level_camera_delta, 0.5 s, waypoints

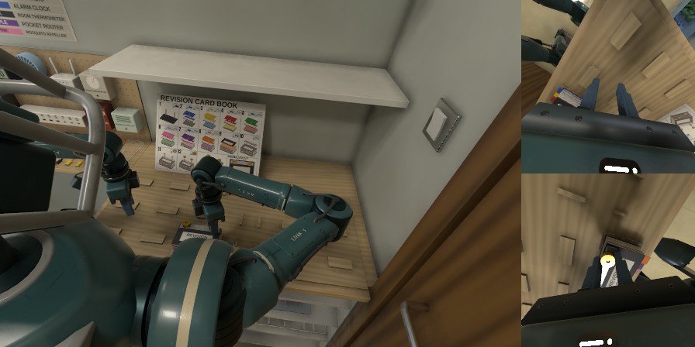R -105 621 474, 0 100 0, 42 0 -91, 24. L -343 579 500, 0 100 0, -35 0 94, 32. Base. Camera 700, 4 65 76, 100 -6 0

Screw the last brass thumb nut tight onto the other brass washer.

R501499500500559500494 L501499500500501500500 B500500500
